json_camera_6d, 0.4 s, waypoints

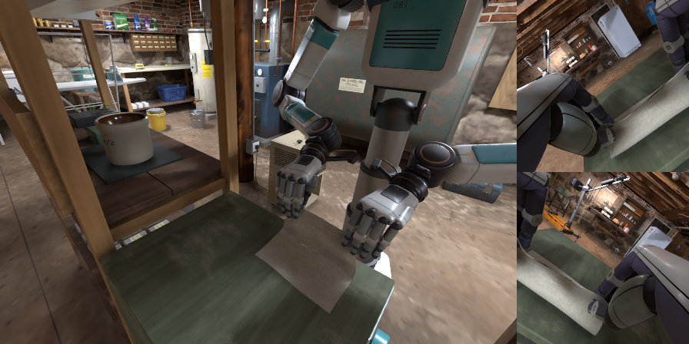R 83 91 533, -20 98 7, -57 -6 -82, 0, tips 17 39 123, 21 53 121, 4 50 124, -12 47 120, -27 50 106. L 177 135 454, -41 88 24, 68 13 72, 0, tips 15 -41 123, 22 -55 121, 3 -51 124, -12 -48 120, -28 -50 106. Camera 396, 1 -88 -47
{"right": {"position": [0.083, 0.091, 0.533], "rotation": [0.798, 0.205, -0.567, -0.567, -0.062, -0.821], "gripper": 0.000, "thumb": [0.017, 0.039, 0.123], "index": [0.021, 0.053, 0.121], "middle": [0.004, 0.050, 0.124], "ring": [-0.012, 0.047, 0.120], "little": [-0.027, 0.050, 0.106]}, "left": {"position": [0.177, 0.135, 0.454], "rotation": [-0.601, -0.461, 0.653, 0.684, 0.126, 0.719], "gripper": 0.000, "thumb": [0.015, -0.041, 0.123], "index": [0.022, -0.055, 0.121], "middle": [0.003, -0.051, 0.124], "ring": [-0.012, -0.048, 0.120], "little": [-0.028, -0.050, 0.106]}}

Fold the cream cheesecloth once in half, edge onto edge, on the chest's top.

{"right": {"position": [0.064, 0.099, 0.517], "rotation": [0.777, 0.183, -0.602, -0.629, 0.222, -0.745], "gripper": 0.000, "thumb": [0.016, 0.052, 0.119], "index": [0.021, 0.049, 0.119], "middle": [0.004, 0.045, 0.122], "ring": [-0.012, 0.048, 0.120], "little": [-0.027, 0.051, 0.106]}, "left": {"position": [0.158, 0.143, 0.437], "rotation": [-0.625, -0.482, 0.614, 0.753, -0.162, 0.638], "gripper": 0.000, "thumb": [0.015, -0.052, 0.119], "index": [0.021, -0.049, 0.120], "middle": [0.004, -0.046, 0.122], "ring": [-0.012, -0.048, 0.120], "little": [-0.028, -0.050, 0.107]}}
